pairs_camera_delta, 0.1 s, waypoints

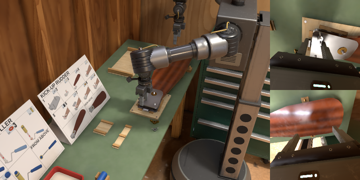R 278 -341 2023, -1 81 59, 33 -56 76, 110. L 48 62 1706, 0 81 59, 46 -52 72, 42. Base. Camera 1124, 0 -81 -59

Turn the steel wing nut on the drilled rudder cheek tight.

R: position x=+1 y=+0 z=+0 rotation rx=-0.8 ry=-0.2 rz=+0.3 | L: position x=-6 y=+16 z=-21 rotation rx=+0.2 ry=-3.9 rz=-2.7 grip=-1 | base forward=+0 left=+0 turn_left=+0.0
